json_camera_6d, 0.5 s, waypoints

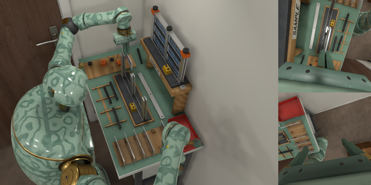R 124 269 1049, 0 61 79, 32 75 -58, 110. L -66 -210 1409, 7 74 67, -93 28 -22, 2. Base. Camera 1259, 1 -61 -79
{"right": {"position": [0.124, 0.269, 1.049], "rotation": [0.948, -0.254, 0.195, 0.320, 0.750, -0.579], "gripper": 0.110}, "left": {"position": [-0.066, -0.210, 1.409], "rotation": [0.355, 0.608, -0.710, -0.933, 0.284, -0.223], "gripper": 0.002}, "base": [0.000, 0.000, 0.000]}

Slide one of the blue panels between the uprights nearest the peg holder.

{"right": {"position": [0.124, 0.269, 1.049], "rotation": [0.948, -0.253, 0.195, 0.320, 0.750, -0.580], "gripper": 0.110}, "left": {"position": [-0.066, -0.117, 1.530], "rotation": [0.357, 0.607, -0.711, -0.932, 0.280, -0.228], "gripper": 0.000}, "base": [0.000, 0.000, 0.000]}
